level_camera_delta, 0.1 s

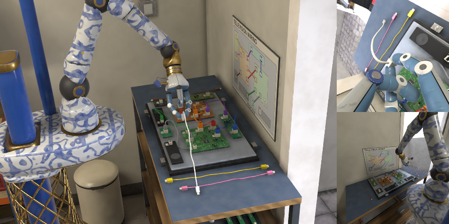R -4 854 1513, 13 76 -64, -15 65 74, 18, tips 0 28 102, 11 1 148, -12 2 149. Base. Camera 1053, -3 49 87, 100 6 0

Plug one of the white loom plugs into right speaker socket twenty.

R488541535491501498485t500500500i487498494m513497494
